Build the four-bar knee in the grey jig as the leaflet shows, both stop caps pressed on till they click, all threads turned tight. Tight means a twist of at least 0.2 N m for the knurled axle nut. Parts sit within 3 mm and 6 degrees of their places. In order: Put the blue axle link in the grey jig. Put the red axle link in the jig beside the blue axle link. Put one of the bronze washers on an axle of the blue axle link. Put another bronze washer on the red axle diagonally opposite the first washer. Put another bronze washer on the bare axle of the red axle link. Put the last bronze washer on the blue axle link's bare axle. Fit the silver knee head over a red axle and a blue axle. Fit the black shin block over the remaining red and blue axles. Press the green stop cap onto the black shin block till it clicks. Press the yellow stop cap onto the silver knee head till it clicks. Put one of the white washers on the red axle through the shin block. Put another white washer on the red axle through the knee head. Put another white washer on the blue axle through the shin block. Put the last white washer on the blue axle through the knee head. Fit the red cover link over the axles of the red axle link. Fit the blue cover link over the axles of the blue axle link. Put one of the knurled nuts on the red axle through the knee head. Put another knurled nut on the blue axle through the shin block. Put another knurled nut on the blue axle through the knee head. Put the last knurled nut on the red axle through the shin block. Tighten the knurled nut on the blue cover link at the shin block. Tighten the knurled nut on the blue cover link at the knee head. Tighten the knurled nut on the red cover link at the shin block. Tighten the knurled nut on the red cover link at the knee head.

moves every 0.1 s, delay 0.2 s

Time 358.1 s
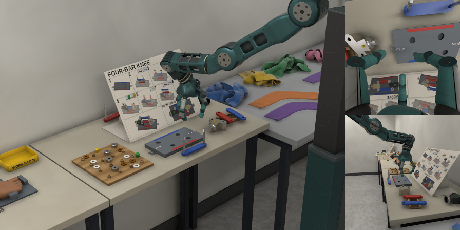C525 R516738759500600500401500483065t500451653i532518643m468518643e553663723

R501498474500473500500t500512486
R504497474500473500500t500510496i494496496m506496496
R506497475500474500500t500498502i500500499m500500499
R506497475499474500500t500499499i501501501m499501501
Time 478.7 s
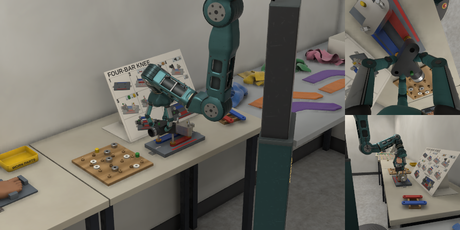C525 R490737735500600499461499408037t500477651i528516652m479512652e539697689

R500515500t501522489i468477480m530488483
R500518500t501522489i468477480m530488483
R500516500t501522489i468477480m530488483
R500512500t501522489i468477480m530488483
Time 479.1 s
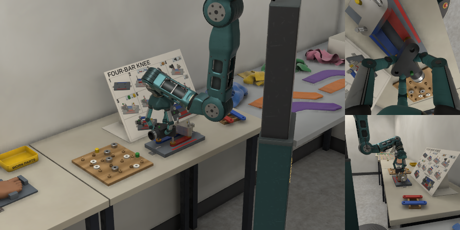C525 R490742735500600499461499408037t500477651i528516652m479512652e540697688

R500507500t501522489i468477480m530489483
R500503500t501522489i468477480m530489483
R500501500t501522489i468477480m530489483
Rt501522489i468477480m530489483
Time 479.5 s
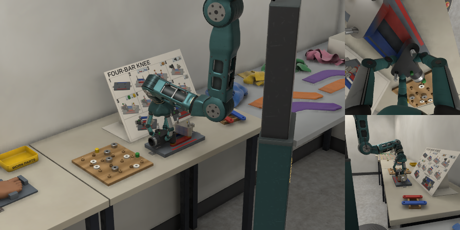C525 R490748735500600499461499408037t500477651i528516652m479512652e541697688

Rt501522489i468477480m530489483
Rt501522489i468477480m530489483
Rt501515493i478484489m520492490
R500499500500499500500t500504499i494496499m505498499
Rt500499500i501500500m499500500
R500499500500499500500t500499500
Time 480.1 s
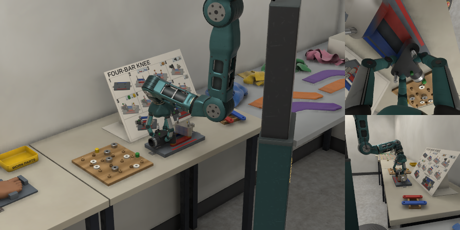C525 R490748735500600499461499408037t500476651i529517652m479512652e541697688

Rt500498499i501500499m499501499
Rt500498500i501501500m498501500
Rt500491500i505503500m492505500
R500499500500501500500t500489501i508505500m488507500
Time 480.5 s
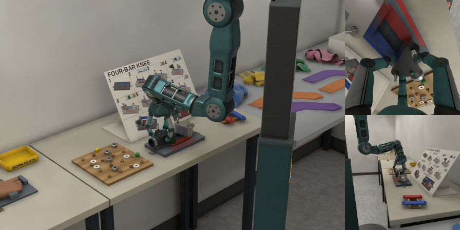C525 R490748735500600499462499408043t500474651i531518652m476514652e541697688

Ri506503500m491505500
Rt500495500i502501500m496502500
Rt500498500i498499500
Ri497498500
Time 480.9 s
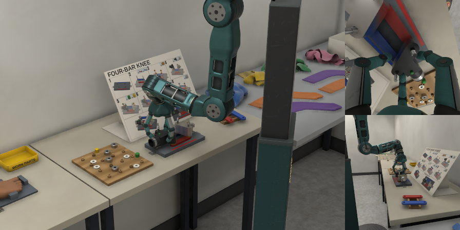C525 R490748735500600499461499408063t500463652i538522652m466520652e541697688

Ri496498500
R500498500t500503500m503498500
R501494499t500509500i494496500m508495500
R500487499t500511500i490494500m510494500
R499479499t500511500i490494500m510494500
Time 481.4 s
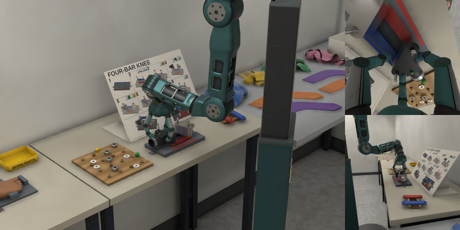C525 R490747735500600499461499408060t500462652i534520652m467519652e541697688

R496474497500498500500t500508500i496497500m507496500
R492476492500492500500t500506498i492495497m508495497
R487483487500485499500t500507498i491495497m509495497
R482492482500476499500t500502501i498499501m501499501
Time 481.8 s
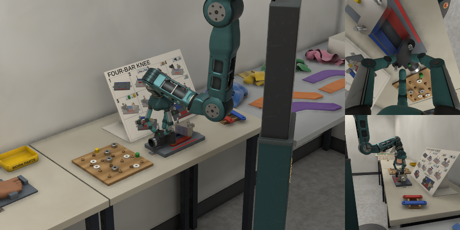C525 R489739735500600500462500407036t500476652i525514653m478513652e540697688

R479500479500470500500i499500502m499500502
R478505477499467501500i499499502
R477507477499466501500t500509496i488493495m512493495
R477509477500466501500t500500499i498499500m500500501
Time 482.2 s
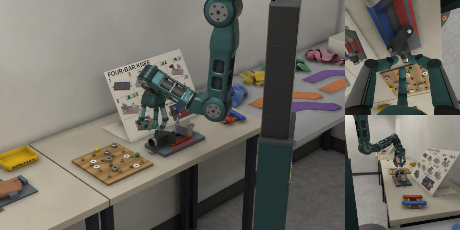C525 R482735728501600500494500400026t500480652i521512652m482510652e540697688

R479511479500468501500t500497501m498501501
R482513482500470501500t500495502m494503502
R485515485500475501500
R490519489500485501500
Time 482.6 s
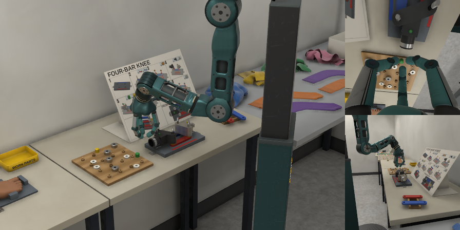C525 R473739718501600500542500409020t500481651i516509652m485509652e542697687

R494519493499493500500
R497512497
R499503500500500501500
hold
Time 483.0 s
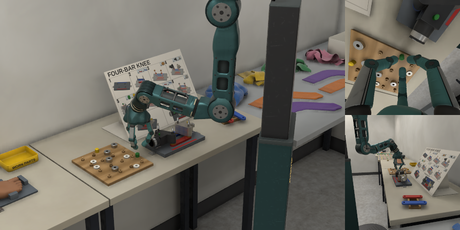C525 R468746713501600500563500423024t500479652i518510652m482510652e543697687

hold
hold
R499503498
R498507497
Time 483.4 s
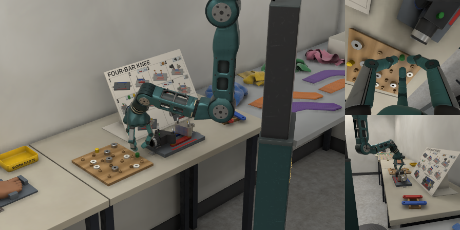C525 R468747713500600500563500423024t500479652i518510652m482510652e543697687

R498511498
R499513499
R500513500
R500510500
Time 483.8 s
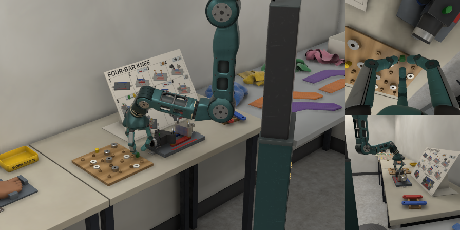C525 R467751712500600500563500423024t500479652i518510652m482510652e543697687

R500506500
R500504500
hold
hold
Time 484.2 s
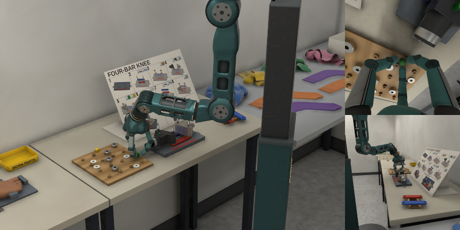C525 R467754712500600500563500423024t500479652i518510652m482510652e543697687

hold
Rt500505500i496498500m504498500
hold
Rt500505500i495497500m504498500
Rt500505500i495497500m504497500
Rt500505500i495497500m504498500
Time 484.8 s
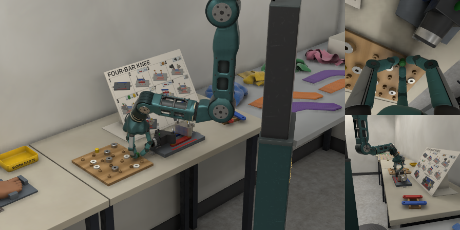C525 R467755712500600500563500423020t500482652i516509653m484509652e543697687

Rt500501500i499499500m501500500
Rt500509495i487492492m513493493
Rt500519489i475486482m524486483
Rt500525483i468482473m531482474
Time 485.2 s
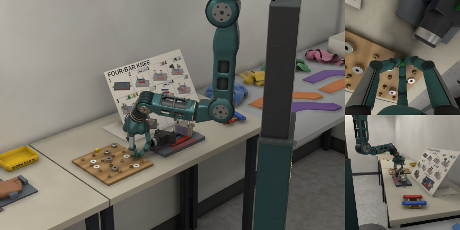C525 R467755712500600500563500423013t500486653i513507654m486508653e543697687

Rt500524484i470482475
Rm530483476
Rt500521487i473484479m528484479
Rt500516491i478488485m522487485
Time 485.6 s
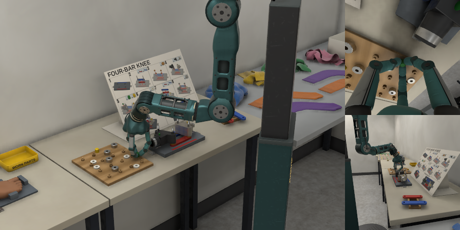C525 R467755712500600500563500423009t500488651i511506652m488507652e543697687

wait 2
R500493500
R500485500
R503478502500502500500
R506475505500505500500
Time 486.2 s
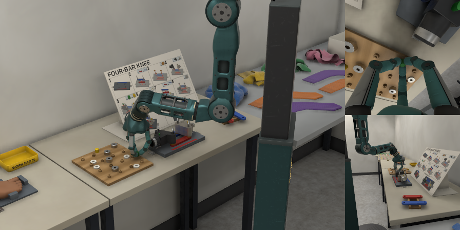C525 R467753712500600500563500423009t500488651i511506652m488507652e543697687

R512476510499515500500
R517479515499525499500
R522482519500533499500t500518490i476487483m524486483
R525484522500537499500t500520488i474485480m527485480
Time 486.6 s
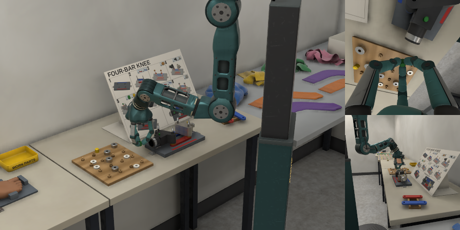C525 R471743715499600499551500414009t500488651i511506652m488507652e544697687

R528485524500538500500t500522486i471484477m529483477
R527487524500537500500t500523485i470483475m530482475
R524491521500531499500i470483476
R519495517499524499500i470483476
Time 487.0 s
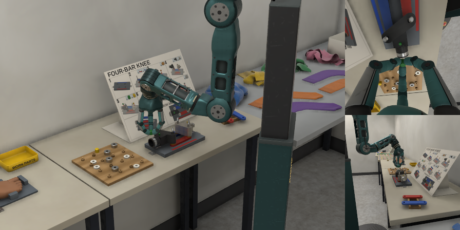C525 R482736724499600499500499400009t500488651i511506652m488507652e543697687

R511498510500514499500t500521488i473485479m528484479
Rt500516491i478488485m522487484
Ri478488485
Ri478488485
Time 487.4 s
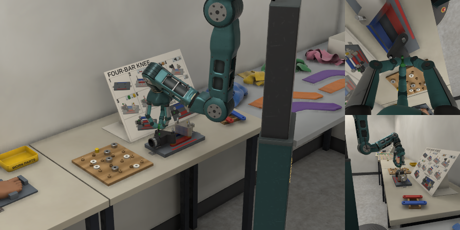C525 R488734730499600499471499404009t500488651i511506652m488507652e541697688

R500502500i478488485
R500508500
R500515500
R500514500
